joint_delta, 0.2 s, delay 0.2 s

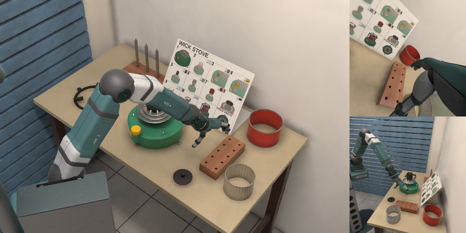R joints 71 30 110 3 0, 260 -536 169, 0 0 -100, 32 -95 0, 96, tips 15 -27 113, 22 120 115, 4 122 116. Torso joints 667. Base. Camera -827 -122 1427, 69 -17 -70, -24 -97 0

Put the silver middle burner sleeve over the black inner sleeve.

R597571440485497500t500500500i500499500m500499500 B500500500
